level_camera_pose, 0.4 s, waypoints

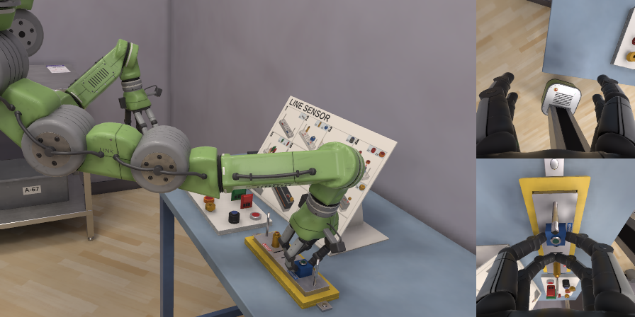R 162 545 814, -13 95 27, -90 0 -44, 24, tips 19 -19 146, 18 21 147, -18 5 142, -18 -7 142. L -261 491 1345, 21 98 -3, 57 -15 -81, 126, tips 18 74 147, 18 -74 147, -18 -74 147, -18 74 147. Base. Camera 598, 2 38 93, 100 -6 0
R540636453487595527410500456024t500500500i500500500m500500500r500500500 L435623586521598497557485419126t500500500i500500500m500500500r500500500 B500500500

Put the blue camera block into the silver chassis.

R540638453487595527410500456009t500515494i500478492m500494497r500507497 L435623586521598496557485419126
